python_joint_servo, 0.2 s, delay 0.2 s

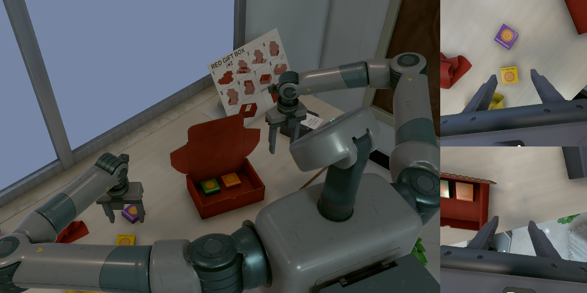R joints 100 39 -111 102 -86 75 -119, 608 -220 162, 0 -1 -100, -1 -100 1, 70. L joints 75 66 -85 119 -104 79 -147, 536 353 125, 14 -5 -99, -37 -93 0, 79. Torso joints 795. Base. Camera -373 414 1233, 68 -28 -68, -38 -93 0
right.servo_j([1.744, 0.687, -1.929, 1.787, -1.494, 1.304, -2.070])
right.gripper.move(0.070)
left.servo_j([1.317, 1.146, -1.476, 2.079, -1.811, 1.376, -2.572])
left.gripper.move(0.079)
torso.move(0.795)
base.move(0.000, 0.000, 0.000)

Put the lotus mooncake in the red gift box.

right.servo_j([1.743, 0.686, -1.929, 1.785, -1.494, 1.304, -2.071])
left.servo_j([1.309, 1.202, -1.472, 2.071, -1.791, 1.357, -2.678])
